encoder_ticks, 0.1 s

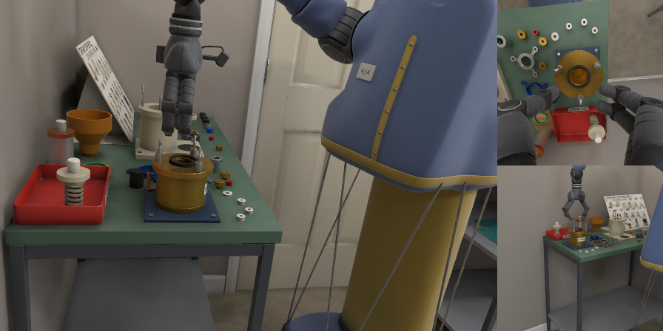R joints 124 21 -116 112 -66 24 116, 682 -20 175, 0 0 -100, 45 89 0, 65, tips 0 -49 176, 15 39 168, -15 38 166. Torso joints 625. Camera 1015 742 400, -53 -78 -33, -85 52 13
3460,2285,726,3321,1294,2326,3363,65,0,-49,176,15,39,168,-15,38,166,625

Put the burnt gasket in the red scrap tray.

3446,2287,731,3341,1297,2306,3394,54,0,-39,168,15,36,165,-15,36,165,625
